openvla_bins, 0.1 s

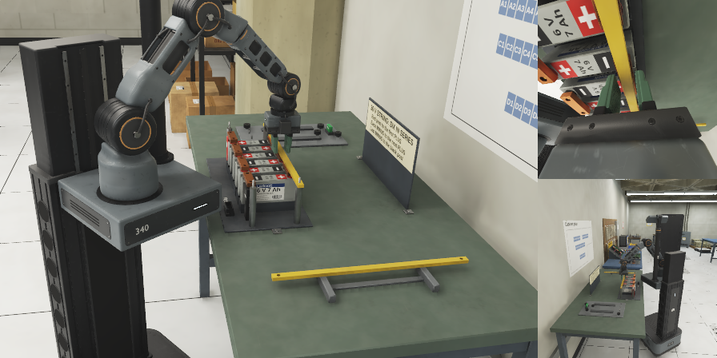R 35 -92 1631, -4 91 41, 98 -5 19, 26. Base. Camera 739, 4 -90 -42

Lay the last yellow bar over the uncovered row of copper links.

130 122 121 128 130 129 109 128 128 128
